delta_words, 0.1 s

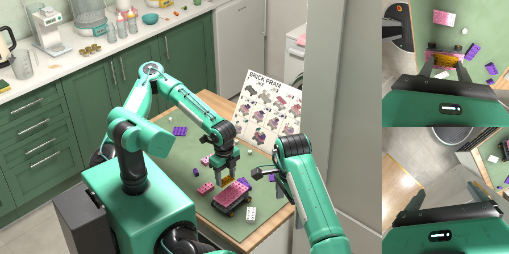R 191 963 932, 0 100 0, -28 0 96, 110. L 32 1192 1327, 0 100 0, 76 0 65, 56. Base. Camera 1314, -5 58 81, 100 8 0

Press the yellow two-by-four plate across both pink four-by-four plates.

R right 0 L right 17 down 12 near 19 ccw 4 close 10 B500500500
